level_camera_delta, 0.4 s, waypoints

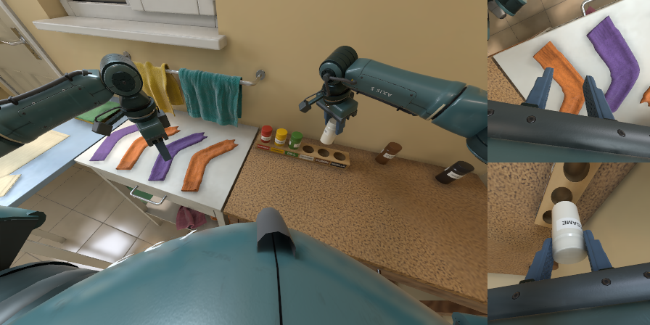R 297 332 439, 39 91 14, -35 1 94, 41. L -233 339 330, 0 100 0, -60 0 80, 43. Base. Camera 1273, 0 76 65, 100 0 0

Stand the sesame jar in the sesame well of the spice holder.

R464525517501508500496 L500500500 B500500500
